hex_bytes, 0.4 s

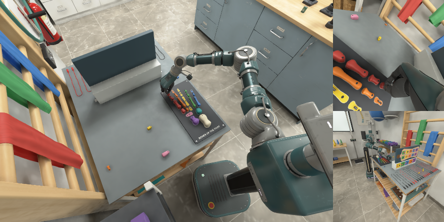R -10 855 611, -1 100 0, -83 -1 -56, 0, tips 15 42 124, 17 52 126, 6 44 74, -10 40 66, -21 39 59. Base. Camera 1692, -2 88 48, 100 2 0

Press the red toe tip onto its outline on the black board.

8177F28B17FC7FA800FFF8058108018027F08038008017CC8018007D48058017D9800800800
